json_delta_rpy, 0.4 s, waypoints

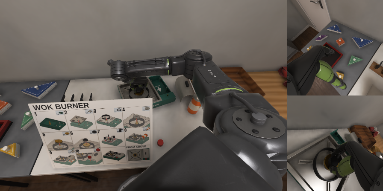R 488 -299 90, 0 0 -100, 9 -100 0, 29, tips 14 25 124, 24 68 125, 6 69 125, -10 41 57, -22 41 51. L 616 331 320, -4 -41 -91, -84 -48 25, 96, tips 15 12 123, 21 -106 124, 4 -106 125, -13 -107 122, -28 -104 102. Base. Head -36 51. Camera 88 -44 615, 51 -37 -78, -59 -81 0

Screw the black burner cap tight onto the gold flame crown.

{"right": {"position": {"x": -0.9, "y": -0.4, "z": 1.1}, "rotation": {"roll": -0.2, "pitch": 0.0, "yaw": 0.0}, "grip": 0.24, "thumb": {"thumb_x": -0.2, "thumb_y": -0.9, "thumb_z": 0.0}, "index": {"index_x": -0.2, "index_y": 0.9, "index_z": -0.2}, "middle": {"middle_x": -0.3, "middle_y": 0.9, "middle_z": -0.1}, "ring": {"ring_x": 0.0, "ring_y": -0.1, "ring_z": 0.1}, "little": {"little_x": -0.3, "little_y": 0.7, "little_z": 0.3}}, "left": {"position": {"x": -0.7, "y": 0.2, "z": 0.3}, "rotation": {"roll": 0.0, "pitch": -0.1, "yaw": 0.0}, "thumb": {"thumb_x": 0.0, "thumb_y": -0.1, "thumb_z": 0.0}}}
